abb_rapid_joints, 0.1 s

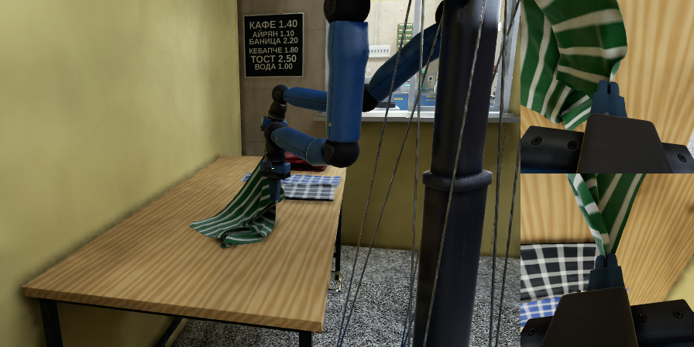R joints -30 40 58 0 -82 -123, 637 109 1042, 24 14 -96, 42 88 23, 2. L joints 1 -5 103 0 -95 -61, 415 222 920, 5 0 -100, -86 -50 -4, 2. Torso joints 836. Base. Camera -772 978 1359, 84 -49 -25, -51 -86 -2
T_ROB_R: MoveAbsJ [-30.2,40.5,57.6,0.0,-81.9,-123.1], vmax, fine, tool0;
T_ROB_R: g_MoveTo 2.4;
T_ROB_L: MoveAbsJ [0.9,-5.1,103.0,-0.2,-95.1,-60.7], vmax, fine, tool0;
T_ROB_L: g_MoveTo 1.9;
Set_torso [836.4];
Set_base [0.0,0.0,0.0];

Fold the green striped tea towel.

T_ROB_R: MoveAbsJ [-29.8,40.0,60.7,0.4,-84.3,-118.7], vmax, fine, tool0;
T_ROB_R: g_MoveTo 0.0;
T_ROB_L: MoveAbsJ [4.6,-5.2,109.0,-0.3,-99.5,-67.5], vmax, fine, tool0;
T_ROB_L: g_MoveTo 0.6;
